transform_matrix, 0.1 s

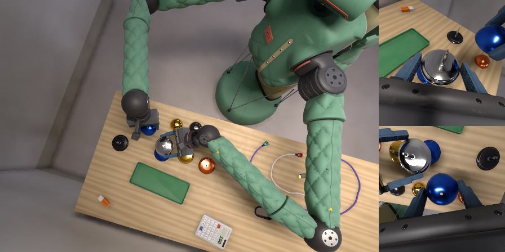R 776 172 170, 6 23 -97, 97 -23 0, 62. L 738 262 123, 84 -14 -53, -16 -99 0, 78. Camera 667 340 1037, -6 -14 -99, -94 33 1
right matrix: 0.224 0.973 0.056 0.776 0.945 -0.231 0.232 0.172 0.239 0.001 -0.971 0.170; gripper: 0.062
left matrix: 0.523 -0.162 0.836 0.738 -0.084 -0.987 -0.139 0.262 0.848 0.002 -0.530 0.123; gripper: 0.078

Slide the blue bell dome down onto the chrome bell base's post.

right matrix: 0.065 0.998 0.018 0.764 0.967 -0.067 0.245 0.195 0.246 0.001 -0.969 0.183; gripper: 0.052
left matrix: 0.523 -0.162 0.837 0.737 -0.084 -0.987 -0.138 0.262 0.848 0.002 -0.530 0.124; gripper: 0.069
